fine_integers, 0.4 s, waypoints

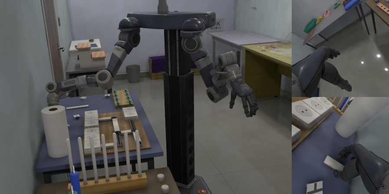R 552 -389 30, 0 0 -100, 75 66 0, 37, tips 15 21 124, 24 73 126, 6 73 125, -10 40 66, -22 39 59. L 268 538 216, 0 0 -100, -50 -87 0, 96, tips 15 12 123, 21 -106 124, 4 -106 125, -13 -107 122, -28 -104 102. Base. Camera 1607 1015 772, -76 -56 -33, -58 81 -6
55152,-38916,2964,12874,28635,-13,3707,1529,2090,12441,2351,7273,12563,606,7320,12528,-985,4007,6579,-2157,3867,5922,26783,53759,21566,-30331,8047,6,9600,1507,1205,12307,2107,-10568,12423,400,-10621,12530,-1251,-10688,12155,-2811,-10438,10221,0,0,0

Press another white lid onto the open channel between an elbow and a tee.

55136,-38936,1272,12891,28646,105,3758,1530,2123,12438,2354,7268,12566,609,7302,12523,-991,4021,6537,-2056,3893,5926,26795,53746,21566,-30332,8050,-45,9600,1507,1205,12307,2107,-10568,12423,400,-10621,12530,-1251,-10688,12155,-2812,-10438,10221,-8,-42,-2
